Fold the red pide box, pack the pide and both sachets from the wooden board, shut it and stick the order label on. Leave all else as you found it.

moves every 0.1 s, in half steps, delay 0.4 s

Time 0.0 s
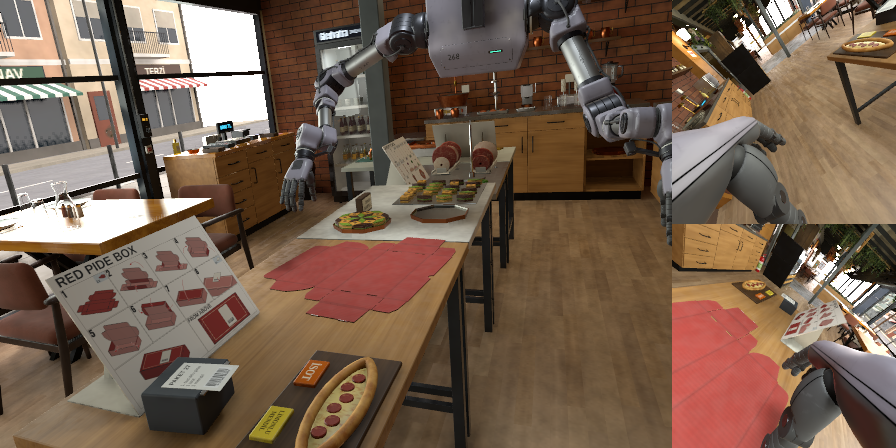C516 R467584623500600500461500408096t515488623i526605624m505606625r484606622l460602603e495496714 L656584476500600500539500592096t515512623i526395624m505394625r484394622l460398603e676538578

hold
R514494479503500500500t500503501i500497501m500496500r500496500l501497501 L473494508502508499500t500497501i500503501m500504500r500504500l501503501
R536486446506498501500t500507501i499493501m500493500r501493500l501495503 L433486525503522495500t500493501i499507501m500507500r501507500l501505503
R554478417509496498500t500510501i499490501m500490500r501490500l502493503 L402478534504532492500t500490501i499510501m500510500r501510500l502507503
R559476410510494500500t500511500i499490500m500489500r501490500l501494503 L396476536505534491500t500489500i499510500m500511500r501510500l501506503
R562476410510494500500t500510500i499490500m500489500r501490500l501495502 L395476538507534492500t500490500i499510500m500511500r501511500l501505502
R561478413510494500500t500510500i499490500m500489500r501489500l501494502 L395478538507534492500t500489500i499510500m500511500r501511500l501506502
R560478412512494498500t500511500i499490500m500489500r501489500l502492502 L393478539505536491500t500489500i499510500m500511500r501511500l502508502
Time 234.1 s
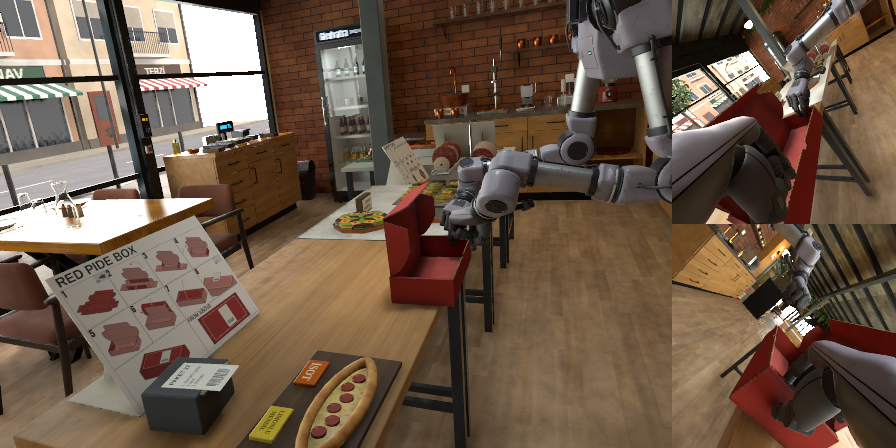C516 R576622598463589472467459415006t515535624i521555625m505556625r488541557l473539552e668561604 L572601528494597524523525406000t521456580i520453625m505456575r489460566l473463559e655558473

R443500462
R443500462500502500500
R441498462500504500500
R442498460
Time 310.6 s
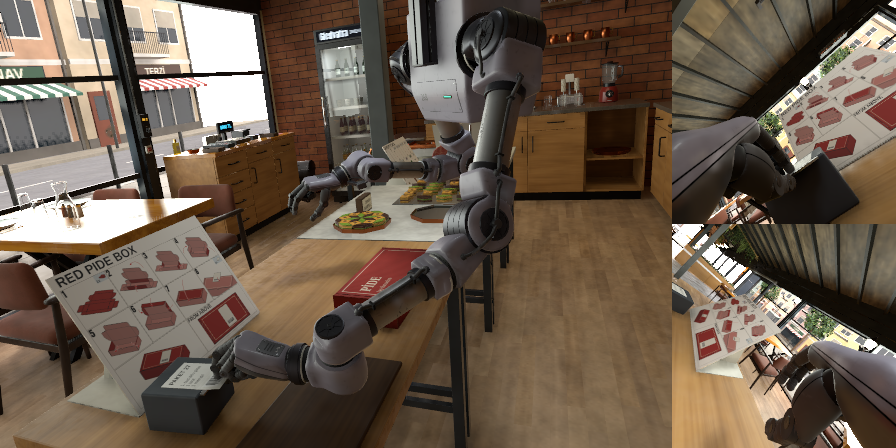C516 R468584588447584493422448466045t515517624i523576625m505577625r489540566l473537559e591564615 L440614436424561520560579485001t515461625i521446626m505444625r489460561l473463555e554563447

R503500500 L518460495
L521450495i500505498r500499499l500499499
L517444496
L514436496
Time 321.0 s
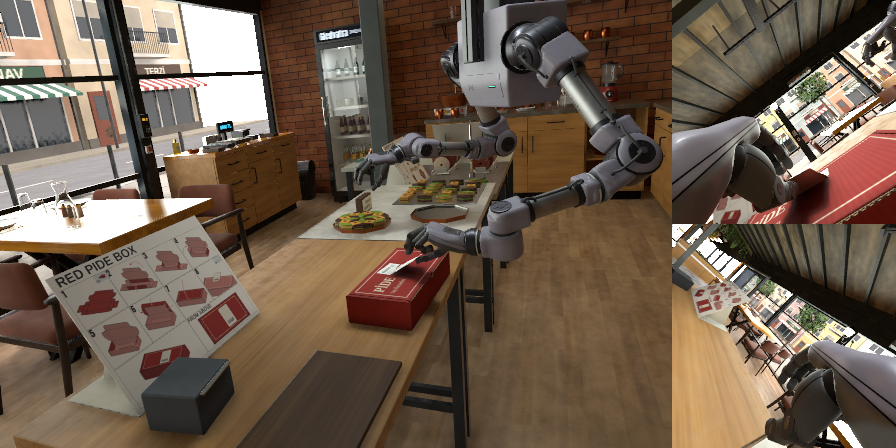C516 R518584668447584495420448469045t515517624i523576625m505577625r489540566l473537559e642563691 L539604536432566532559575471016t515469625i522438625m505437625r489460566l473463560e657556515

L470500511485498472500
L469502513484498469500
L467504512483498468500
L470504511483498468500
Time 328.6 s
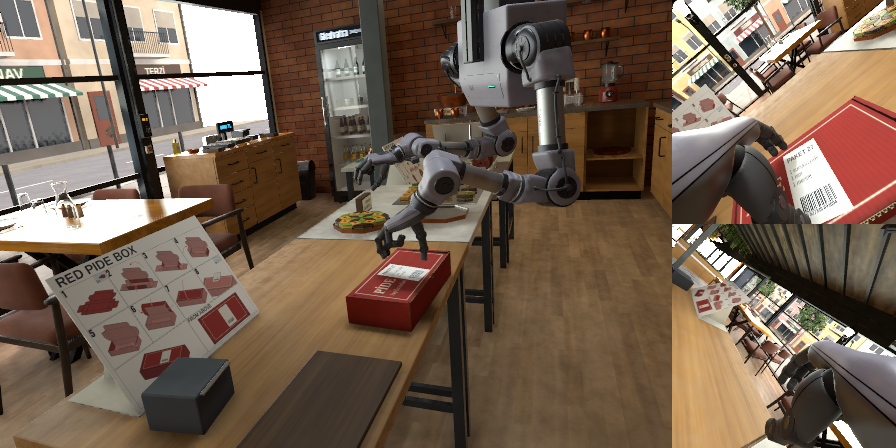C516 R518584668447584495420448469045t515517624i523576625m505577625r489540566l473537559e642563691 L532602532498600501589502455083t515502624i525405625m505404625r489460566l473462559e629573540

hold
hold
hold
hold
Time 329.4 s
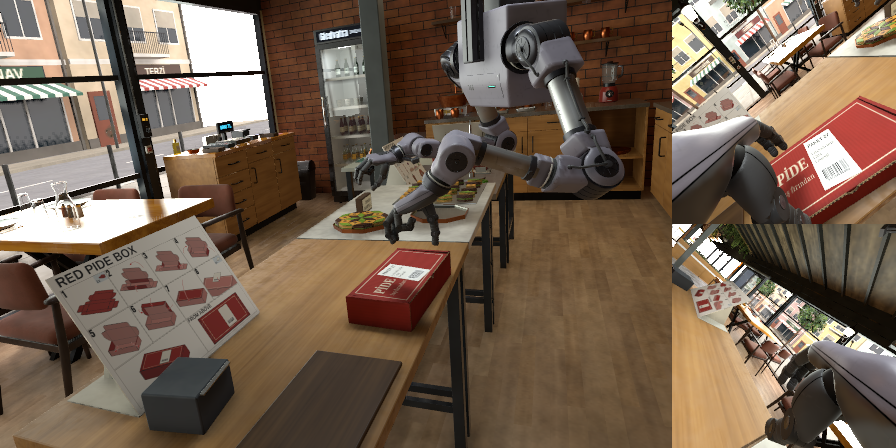C516 R518584668447584495420448469045t515517624i523576625m505577625r489540566l473537559e642563690 L537589519498600501589503454083t515502624i525405625m505404625r489460566l473462559e636561513

hold
hold
hold
hold
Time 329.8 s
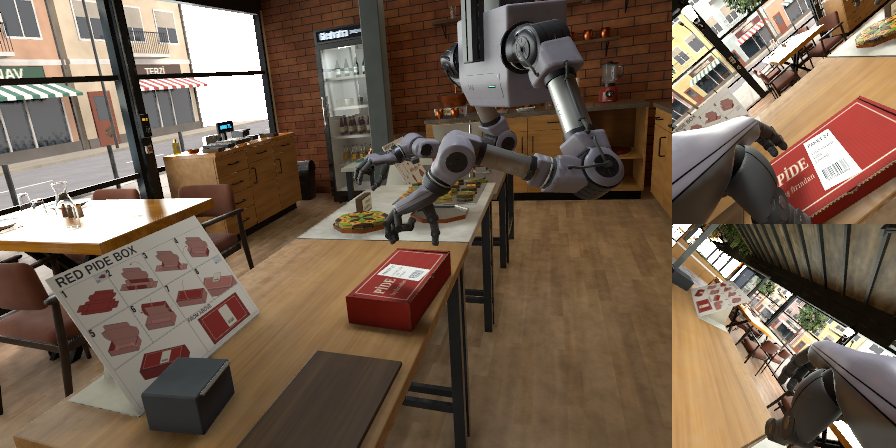C516 R518584668447584495420448469045t515517624i523576625m505577625r489540566l473537559e642564690 L537589519498600501589503454083t515502624i525405625m505404625r489460566l473462559e636561513

hold
hold
hold
hold
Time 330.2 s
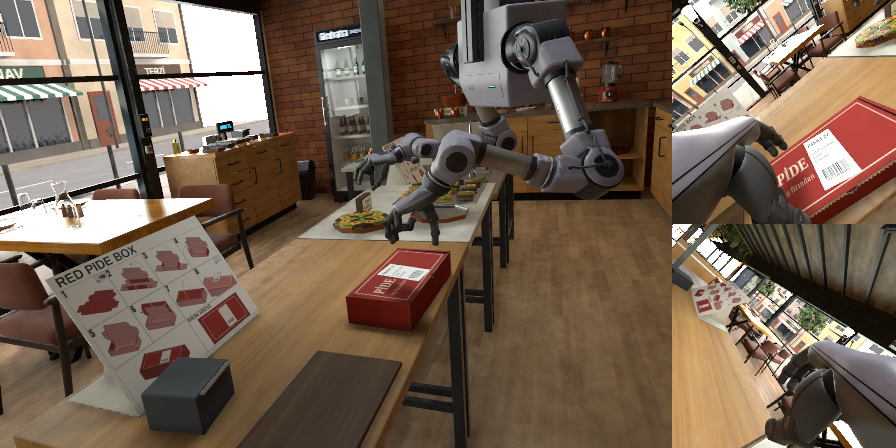C516 R518584668447584495420448469045t515517624i523576625m505577625r489540566l473537559e642564690 L537589519498600501589503454083t515502624i525405625m505404625r489460566l473462559e636562513

done
